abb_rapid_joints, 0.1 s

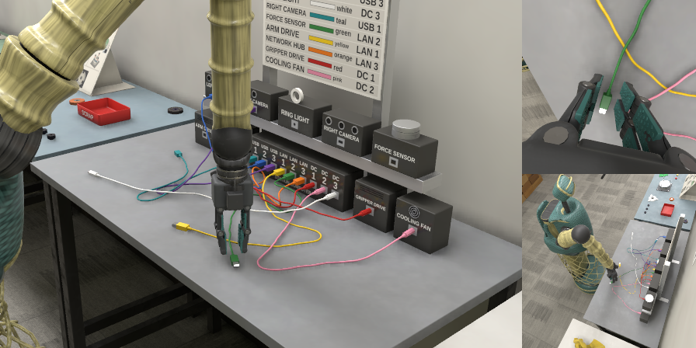R joints 142 18 -5 133 -61 -14 171, 509 -324 39, -2 -2 -100, 82 -57 0, 30. Torso joints 642. Camera -379 -1265 751, 66 64 -39, 70 -71 1
MoveAbsJ [141.7,17.7,-4.6,133.4,-61.3,-14.0,170.9], vmax, fine, tool0;
g_MoveTo 30.2;
Set_torso [642.2];

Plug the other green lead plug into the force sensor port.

MoveAbsJ [139.9,15.7,-5.5,133.2,-60.9,-11.0,170.5], vmax, fine, tool0;
g_MoveTo 28.3;
